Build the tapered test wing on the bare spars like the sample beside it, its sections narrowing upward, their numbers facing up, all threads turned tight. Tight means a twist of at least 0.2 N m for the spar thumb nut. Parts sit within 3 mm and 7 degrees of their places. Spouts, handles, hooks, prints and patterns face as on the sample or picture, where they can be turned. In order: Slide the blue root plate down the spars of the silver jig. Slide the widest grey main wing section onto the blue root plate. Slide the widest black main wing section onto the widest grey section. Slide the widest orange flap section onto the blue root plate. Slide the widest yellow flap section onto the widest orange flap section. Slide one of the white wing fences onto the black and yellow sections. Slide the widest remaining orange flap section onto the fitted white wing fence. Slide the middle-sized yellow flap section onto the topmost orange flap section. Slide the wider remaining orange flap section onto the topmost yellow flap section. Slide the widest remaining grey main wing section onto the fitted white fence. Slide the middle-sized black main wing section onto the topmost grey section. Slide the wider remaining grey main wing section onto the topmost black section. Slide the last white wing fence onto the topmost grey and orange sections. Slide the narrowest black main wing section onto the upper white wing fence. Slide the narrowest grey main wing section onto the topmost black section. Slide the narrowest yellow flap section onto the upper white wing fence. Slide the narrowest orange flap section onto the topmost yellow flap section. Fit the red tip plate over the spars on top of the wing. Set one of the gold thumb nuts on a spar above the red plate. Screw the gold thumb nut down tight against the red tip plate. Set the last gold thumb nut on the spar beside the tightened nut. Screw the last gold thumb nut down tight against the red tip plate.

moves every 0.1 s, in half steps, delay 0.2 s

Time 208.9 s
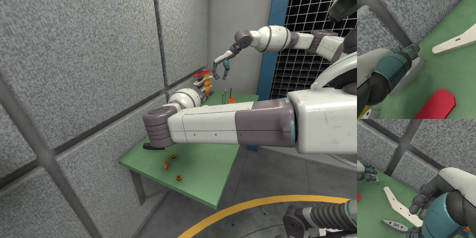C530 R570575514501600500418500558025t521535654i533581655m509581655e706534498 L510641487501600499563499423035t573372592i538323620m506311626e487569358

Lt442611549i497531520m502541519
Lt430582528i499519510m501533509
Lt444551505i500509504
Lt475523496i500505502
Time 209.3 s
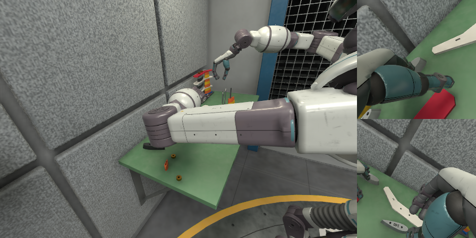C530 R570575514501600500418500558025t521535654i533581655m509581655e706534498 L510641487501600499563499423086t580462648i534361650m509350651e487569358

Lt489511497
Lt495501499m500501500
Lt497493501i500503501m500505500
Lt499488501i500507501m500508500
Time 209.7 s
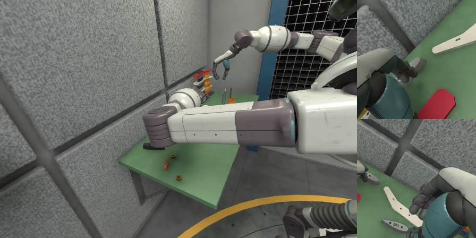C530 R570575514501600500418500558025t521535654i533581655m509581655e706534498 L510641487501600499563499423119t524513652i534370654m509369655e487569358

Lt500487501i500510501m500510500
Li500511500m500511500
Li500510499m500511500
Li500510500m500511500
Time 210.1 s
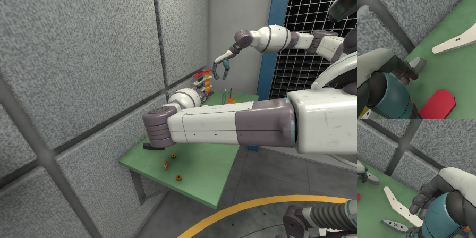C530 R570575514501600500418500558025t521535654i533581655m509581655e706534498 L510641487501600499563499423106t521504653i534378655m509377655e487569358

Lt500500498i500510500m500511500
Lt500496499i500510500m500511500
Lt500492500i500511500m500511500
Lt500490500i500511500m501511500
